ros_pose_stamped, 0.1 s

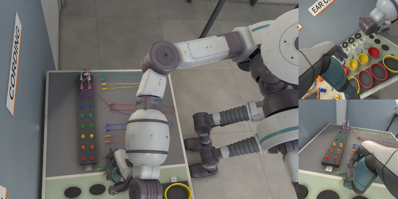R 742 208 29, 42 -4 -91, -11 -99 0, 2, tips 24 42 133, 27 75 135, 8 54 93. L 435 518 252, 0 0 -100, -100 0 0, 119, tips 21 14 152, 30 -130 154, 6 -130 154. Base. Camera 805 437 1068, -22 -44 -87, -98 11 19
right_pose: {position: {x: 0.7416, y: 0.2083, z: 0.0290}, orientation: {x: 0.975, y: -0.052, z: 0.216, w: 0.011}}
right_gripper: {position: 0.0016}
right_thumb: {thumb_x: 0.0239, thumb_y: 0.0422, thumb_z: 0.1330}
right_index: {index_x: 0.0267, index_y: 0.0746, index_z: 0.1353}
right_middle: {middle_x: 0.0081, middle_y: 0.0539, middle_z: 0.0927}
left_pose: {position: {x: 0.4352, y: 0.5178, z: 0.2525}, orientation: {x: -0.707, y: 0.707, z: 0.000, w: 0.000}}
left_gripper: {position: 0.1190}
left_thumb: {thumb_x: 0.0214, thumb_y: 0.0136, thumb_z: 0.1519}
left_index: {index_x: 0.0299, index_y: -0.1296, index_z: 0.1536}
left_middle: {middle_x: 0.0058, middle_y: -0.1301, middle_z: 0.1545}
base: {forward: 0.0000, left: 0.0000, turn_left: 0.000}

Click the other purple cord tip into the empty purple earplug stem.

right_pose: {position: {x: 0.7461, y: 0.2084, z: 0.0289}, orientation: {x: 0.975, y: -0.052, z: 0.216, w: 0.011}}
right_gripper: {position: 0.0015}
right_thumb: {thumb_x: 0.0236, thumb_y: 0.0417, thumb_z: 0.1327}
right_index: {index_x: 0.0263, index_y: 0.0748, index_z: 0.1350}
right_middle: {middle_x: 0.0080, middle_y: 0.0540, middle_z: 0.0929}
left_pose: {position: {x: 0.4351, y: 0.5178, z: 0.2524}, orientation: {x: -0.707, y: 0.707, z: 0.000, w: 0.000}}
base: {forward: -0.0001, left: -0.0001, turn_left: 0.000}
